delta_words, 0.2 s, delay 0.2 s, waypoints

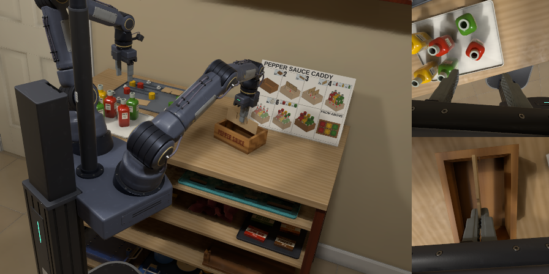R 216 853 1629, -5 100 4, 67 1 74, 3. L -283 720 1691, 0 100 1, 71 0 -71, 66. Base. Camera 962, 4 50 86, 100 -7 0

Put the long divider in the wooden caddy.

R right 2 down 3 away 2 ccw 1 tipright 1 close 2 L right 1 B500499500
